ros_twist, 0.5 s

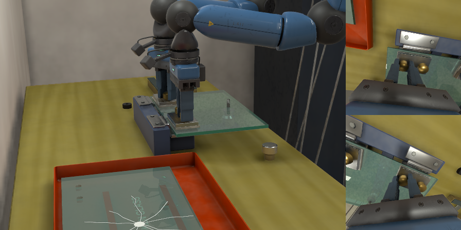R 461 -69 88, 0 0 -100, 56 -83 0, 26. L 461 121 88, 0 0 -100, -2 -100 0, 25. Base. Camera 747 1277 454, -21 -93 -30, -97 23 -3

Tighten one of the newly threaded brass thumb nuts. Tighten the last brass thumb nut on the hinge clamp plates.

right_twist: {linear: {x: 0.001, y: 0.000, z: 0.000}, angular: {x: 0.00, y: 0.00, z: 0.05}}
right_gripper: {position: 0.033}
left_twist: {linear: {x: -0.001, y: -0.001, z: -0.001}, angular: {x: 0.00, y: 0.00, z: 0.06}}
left_gripper: {position: 0.040}
cmd_vel: {linear: {x: 0.000, y: 0.000}, angular: {z: 0.000}}
